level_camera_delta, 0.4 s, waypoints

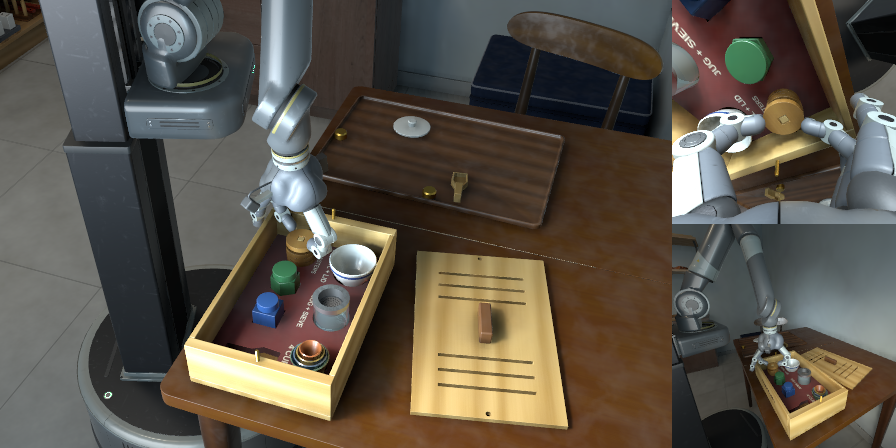R -53 864 996, 7 100 7, -62 -1 78, 44, tips 0 -36 159, 30 95 176, 0 32 160, -30 95 176. Base. Camera 936, 0 64 77, 100 -1 0

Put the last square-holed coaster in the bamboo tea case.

R500505500500500500485t500509496i500500500m500485493r500500500 B500500500
